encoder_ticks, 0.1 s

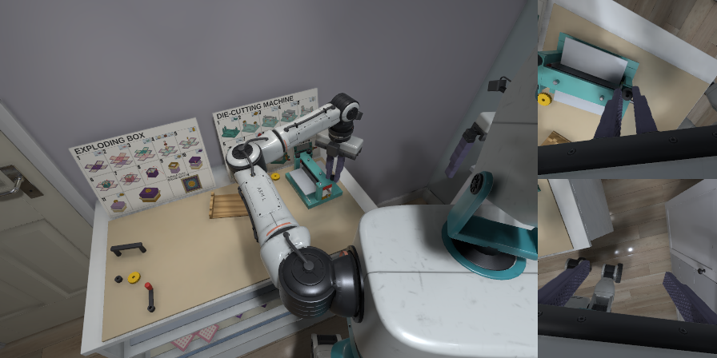R joints 123 52 -96 112 -63 101 -119, 379 -221 256, 0 0 -100, 2 -100 0, 128. L joints 89 27 -82 88 89 -98 -153, 498 118 121, -1 0 -100, -55 -83 0, 18. Torso joints 355. Base. Camera -136 272 784, 68 6 -73, 3 -100 -6
3443,2634,959,3321,1327,3193,692,128,3064,2360,1118,3044,3066,933,303,18,355,0,0,2048

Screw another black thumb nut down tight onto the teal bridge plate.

3451,2632,953,3317,1331,3193,689,128,3078,2359,1102,3039,3078,940,118,29,353,0,0,2048
